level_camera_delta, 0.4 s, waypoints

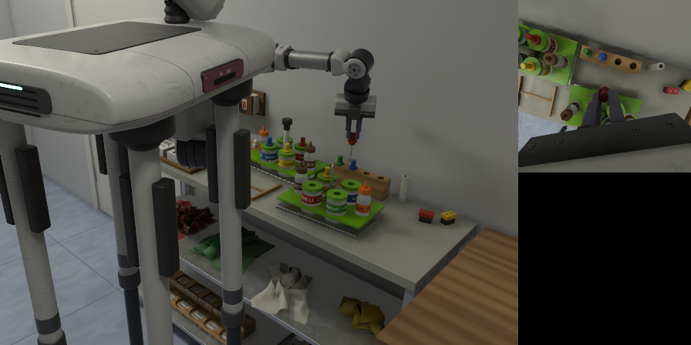R 283 493 1352, 7 97 25, 97 -1 -23, 14. Base. Camera 709, 1 42 91, 100 -2 0

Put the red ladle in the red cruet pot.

R429464444499492501486 B500500500
